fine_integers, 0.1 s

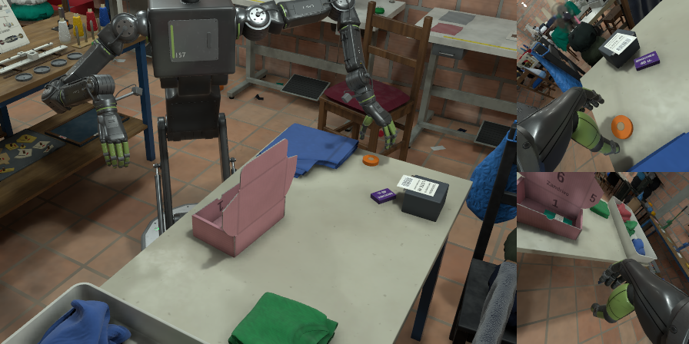R 432 -254 169, 0 -1 -100, 97 25 -1, 45, tips 15 17 124, 21 77 125, 4 77 125, -13 77 122, -28 79 110. L 309 601 88, 0 -1 -100, -74 -67 0, 84, tips 15 3 125, 21 -96 125, 4 -96 125, -12 -96 122, -27 -94 108. Base. Camera 1925 -127 1059, -83 16 -54, 18 98 2
43240,-25394,16869,19221,24823,-144,4465,1457,1695,12390,2094,7659,12502,435,7659,12469,-1254,7704,12208,-2757,7892,10953,30856,60137,8831,28651,-12731,43,8390,1526,277,12458,2142,-9578,12546,418,-9649,12526,-1238,-9631,12183,-2723,-9353,10754,0,0,0

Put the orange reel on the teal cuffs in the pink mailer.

43245,-25393,16865,19223,24825,-138,4454,1465,1680,12391,2090,7591,12499,438,7663,12465,-1251,7707,12204,-2751,7909,10951,30829,60083,7909,28659,-12741,26,8377,1533,268,12460,2139,-9595,12543,422,-9666,12526,-1234,-9648,12181,-2801,-9704,10587,12,1,1
